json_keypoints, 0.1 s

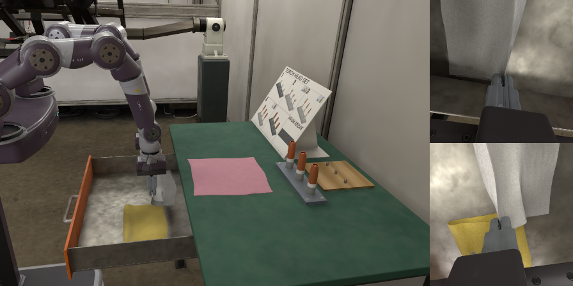R 453 -94 767, 0 0 -100, 100 0 0, 2. L 450 110 766, 0 0 -100, -100 0 0, 2. Base. Camera 430 -1133 1414, 20 89 -41, 98 -20 4
{"right": {"points": [453.6, -93.5, 887.1, 441.9, -93.9, 767.2, 464.3, -93.9, 767.1]}, "left": {"points": [449.7, 109.4, 886.4, 438.9, 109.6, 766.4, 461.2, 109.5, 766.5]}, "base": [0.0, 0.0, 0.000]}

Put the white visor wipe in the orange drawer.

{"right": {"points": [439.1, -93.1, 874.3, 427.2, -93.5, 754.4, 449.6, -93.5, 754.2]}, "left": {"points": [435.5, 109.1, 873.5, 425.2, 109.2, 753.5, 446.7, 109.2, 753.6]}}
